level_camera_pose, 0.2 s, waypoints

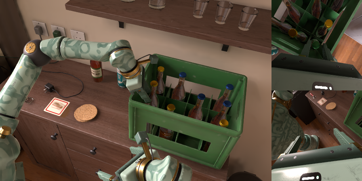R -39 636 317, -59 64 49, 71 12 70, 110. L 52 662 599, 45 89 -2, -5 0 -100, 38. Camera 1750, 1 73 68, 100 -1 0
R490659329441564549571512570110 L513665400545589498495500400038

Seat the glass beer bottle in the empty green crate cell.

L511657400554584498495501400041
